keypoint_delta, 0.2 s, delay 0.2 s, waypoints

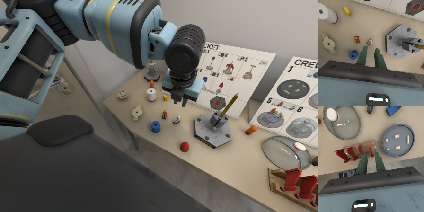R 486 332 -23, 12 97 23, 88 0 -48, 22. L 80 292 274, 13 97 21, 87 0 -49, 22. Base. Camera 443, 0 75 66, 100 0 0

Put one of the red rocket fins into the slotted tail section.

R504524505 L500500500500500500500500500 B500500499
